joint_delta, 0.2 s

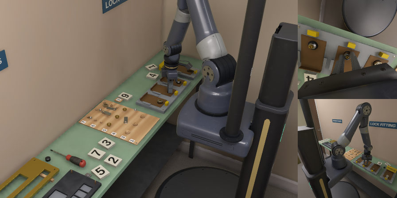R joints 29 42 118 0 20 117, 329 -150 30, 0 0 -100, -55 84 1, 21. Torso joints 473. Base. Camera -260 1253 1008, 37 -74 -57, -89 -46 2

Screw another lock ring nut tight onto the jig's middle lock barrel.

R502502500504497756479 B500500500
